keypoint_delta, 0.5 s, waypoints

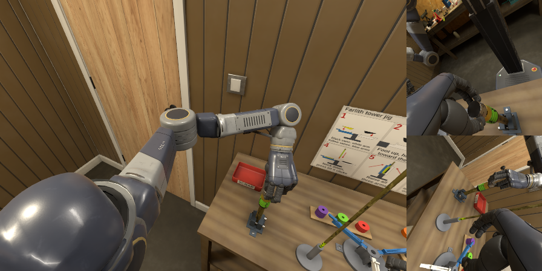R 421 451 82, 26 92 29, -74 0 67, 43, tips 15 18 124, 23 76 125, 6 76 125, -10 40 66, -22 39 60. L 202 475 315, 0 100 -1, 12 1 99, 25, tips 15 -26 124, 24 -66 125, 6 -66 126, -10 -40 63, -21 -39 57. Base. Camera 694, 0 63 78, 100 0 0

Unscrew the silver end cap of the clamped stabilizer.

R500500500503500497496500503t500500500i500500500m500500500l501500499 L500500500476499479524499522t502481494i499509497m500510496r500499495l500499496 B500500500
